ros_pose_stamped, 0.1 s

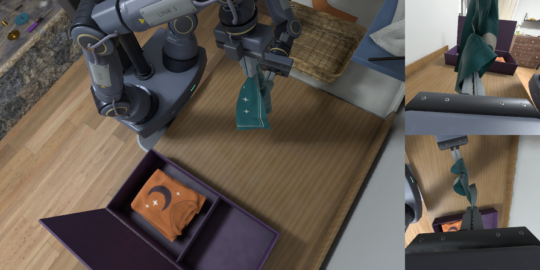R 476 -10 441, 20 0 -98, 98 0 20, 2. L 477 97 205, 17 -97 -17, -98 -18 0, 2. Base. Camera 645 -331 944, -31 24 -92, 81 57 -13
right_pose: {position: {x: 0.4764, y: -0.0104, z: 0.4413}, orientation: {x: 0.702, y: 0.705, z: 0.073, w: 0.072}}
right_gripper: {position: 0.0018}
left_pose: {position: {x: 0.4765, y: 0.0971, z: 0.2053}, orientation: {x: 0.585, y: -0.491, z: 0.496, w: 0.414}}
left_gripper: {position: 0.0021}
base: {forward: 0.0000, left: 0.0000, turn_left: 0.000}

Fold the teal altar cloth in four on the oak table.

right_pose: {position: {x: 0.4754, y: -0.0083, z: 0.4419}, orientation: {x: 0.701, y: 0.705, z: 0.073, w: 0.072}}
right_gripper: {position: 0.0000}
left_pose: {position: {x: 0.4763, y: 0.0937, z: 0.2016}, orientation: {x: 0.578, y: -0.484, z: 0.505, w: 0.420}}
left_gripper: {position: 0.0026}
